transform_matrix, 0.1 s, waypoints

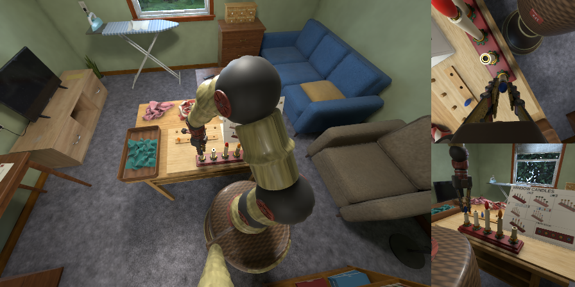R 446 53 155, 0 0 -100, -69 72 0, 19. Camera 35 161 925, 46 -24 -85, -45 -89 0
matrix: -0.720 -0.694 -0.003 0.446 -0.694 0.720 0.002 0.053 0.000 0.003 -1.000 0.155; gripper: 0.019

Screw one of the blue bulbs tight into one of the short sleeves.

matrix: -0.941 -0.338 -0.002 0.446 -0.338 0.941 0.002 0.053 0.002 0.003 -1.000 0.154; gripper: 0.029
